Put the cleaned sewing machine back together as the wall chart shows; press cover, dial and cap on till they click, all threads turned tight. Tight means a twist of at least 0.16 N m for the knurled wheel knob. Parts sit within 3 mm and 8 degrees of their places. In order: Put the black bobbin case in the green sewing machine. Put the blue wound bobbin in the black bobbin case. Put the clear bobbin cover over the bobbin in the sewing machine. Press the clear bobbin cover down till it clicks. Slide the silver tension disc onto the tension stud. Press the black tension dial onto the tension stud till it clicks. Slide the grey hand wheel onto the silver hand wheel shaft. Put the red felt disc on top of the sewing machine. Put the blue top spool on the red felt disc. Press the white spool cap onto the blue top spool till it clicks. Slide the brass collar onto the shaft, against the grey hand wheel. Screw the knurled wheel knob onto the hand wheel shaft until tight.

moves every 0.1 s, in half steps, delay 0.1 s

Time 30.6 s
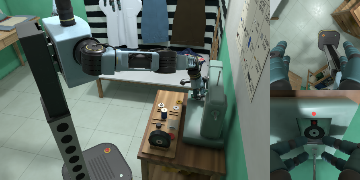C536 R581692486533594490527500596027t519478609i519521609m481521609r481479609e521606437 L461587577500600500547500412112t519566631i519434631m481434631r481566631e389557586

R430460514500470500500m500503500r500497500
R421460506500452500500i500501500
R420462492501440503500
R427468463501434503500
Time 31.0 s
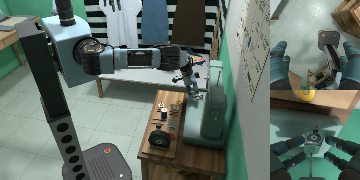C536 R568685488535594499503500600034t519475610i519525610m481525609r481475609e524597426 L461587577500600500548500412112t519566631i519434631m481434631r481566631e389557586

R432476437501430503500
R438484419499430502500
R438492410499430502500
R440498407499430502500e458502371
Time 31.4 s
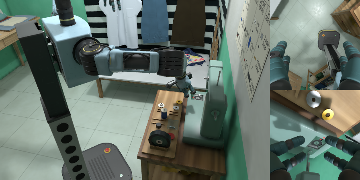C536 R558681478533594511467500594034t519475610i519525610m481525609r481475609e522593410 L461587577500600500547500412112t519566631i519434631m481434631r481566631e389557586

R441500405501430503500e445512370
R446500408501432503500e435518379
R451500412499436502500
R454502419500440500500
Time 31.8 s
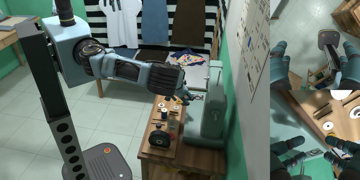C536 R547681461524594525428500570034t519475610i519525610m481525609r481475609e511594383 L461587577500600500547500412112t519566631i519434631m481434631r481566631e389557586

R454504426500444500500
R457508430500446500500
R459510434500448500500
R463514440499454502500
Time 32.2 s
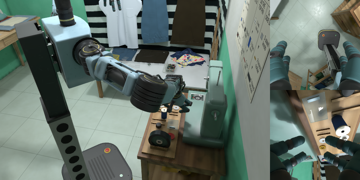C536 R540682450516594531411500546034t519475610i519525610m481525609r481475609e502595373 L461587577500600500547500412112t519566631i519434631m481434631r481566631e389557586

R468516450500460500500
R481512469500474500500
hold
hold
